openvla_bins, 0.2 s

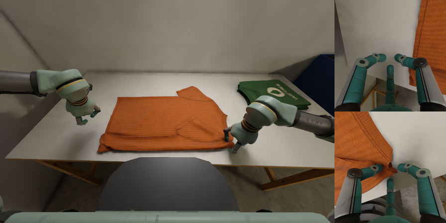R 304 155 533, 0 66 75, 50 65 -58, 40, tips 0 -28 146, 24 14 147, -24 14 146. L -376 24 532, -37 45 82, 83 -25 51, 23, tips 0 20 147, 17 -10 146, -17 -10 147. Base. Head 0 48. Camera 1319, 0 -67 -74

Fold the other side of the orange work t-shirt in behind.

129 128 127 128 128 128 77 128 128 128 128 128 128 128 128 128 128 128 128 128 128 128 42 128 128 128 128 128 128 128 128 128 128 128 128 128 128
